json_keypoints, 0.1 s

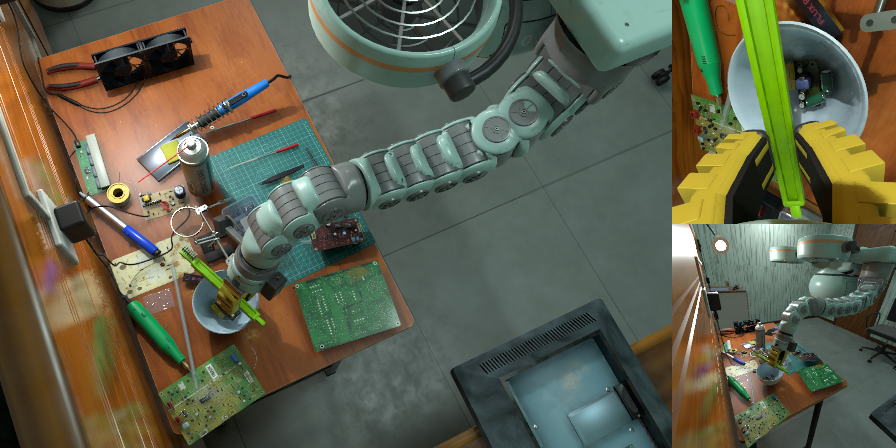R 295 -581 98, 15 -41 -90, -37 82 -43, 15. Camera 574 -636 1167, -29 23 -93, 43 90 9
{"arm": {"points": [276.7, -532.3, 205.8, 301.1, -595.7, 105.3, 288.2, -566.6, 90.1]}}

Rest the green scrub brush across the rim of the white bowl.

{"arm": {"points": [277.3, -538.0, 207.5, 300.5, -601.1, 106.8, 288.2, -574.7, 92.6]}}
